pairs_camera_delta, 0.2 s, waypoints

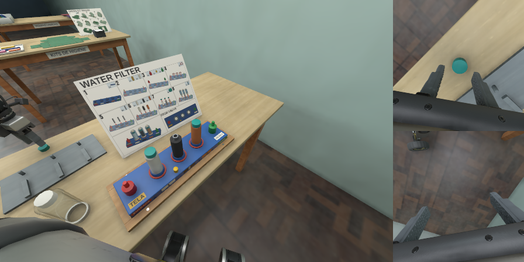R 491 101 231, 0 69 72, 17 -71 68, 110. L -638 42 538, 0 70 72, 98 14 -14, 50. Base. Head 15 46. Camera 464, 0 -70 -72

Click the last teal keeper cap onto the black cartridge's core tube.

L: position x=+2 y=+10 z=+12 | base forward=+0 left=+0 turn_left=+0.0 | head pan=-0.1 tilt=+0.0
